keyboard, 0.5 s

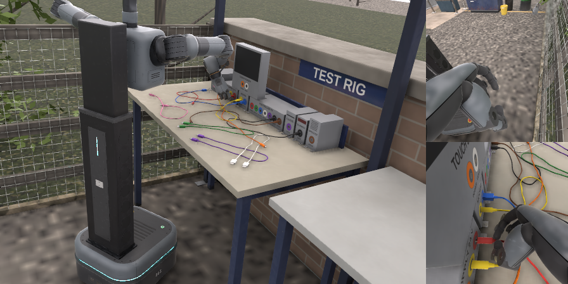R 135 691 2158, 40 83 39, 21 33 -92, 0, tips 17 37 108, 24 53 109, 6 44 65, -13 41 58. L -586 576 2171, -37 88 29, 36 -15 92, 18, tips 17 -22 108, 26 -71 109, 6 -44 74, -13 -41 66. Base. Camera 1568, 3 41 91, 100 -7 0

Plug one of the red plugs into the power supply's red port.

R> d7 w7 thumb 0 3 -2 index 0 -2 -2 middle 0 1 -1
